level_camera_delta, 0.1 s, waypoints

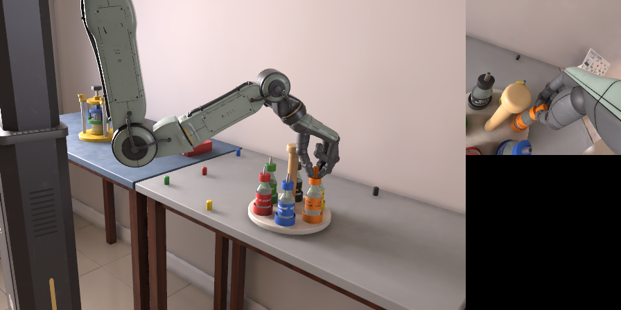R 227 400 1075, 6 100 -1, 98 -5 21, 4, tips 19 44 148, 31 67 150, 9 67 149, -13 51 67. Base. Camera 561, 1 32 95, 100 -4 0

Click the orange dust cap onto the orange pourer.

R501505500500500500496t502519493i498491496m499491496r500500500 B500500500
